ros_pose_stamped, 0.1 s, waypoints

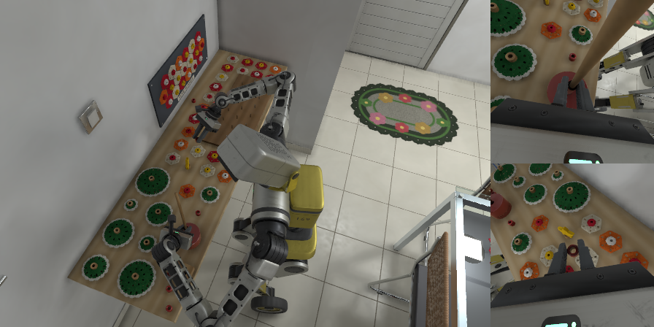R 380 -340 134, 50 50 -71, 71 -70 0, 22. L 359 84 101, -15 -69 -71, -98 21 -1, 16. Base. Camera 127 577 1288, 2 -57 -82, -100 -7 3
right_pose: {position: {x: 0.3796, y: -0.3397, z: 0.1342}, orientation: {x: -0.852, y: -0.356, z: -0.354, w: 0.145}}
right_gripper: {position: 0.0217}
left_pose: {position: {x: 0.3587, y: 0.0845, z: 0.1005}, orientation: {x: 0.579, y: -0.720, z: 0.242, w: 0.296}}
left_gripper: {position: 0.0162}
base: {forward: 0.0000, left: 0.0000, turn_left: 0.000}

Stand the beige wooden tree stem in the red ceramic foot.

right_pose: {position: {x: 0.3796, y: -0.3397, z: 0.1341}, orientation: {x: -0.854, y: -0.352, z: -0.356, w: 0.143}}
right_gripper: {position: 0.0192}
left_pose: {position: {x: 0.3591, y: 0.0840, z: 0.0847}, orientation: {x: 0.579, y: -0.720, z: 0.243, w: 0.296}}
left_gripper: {position: 0.0000}
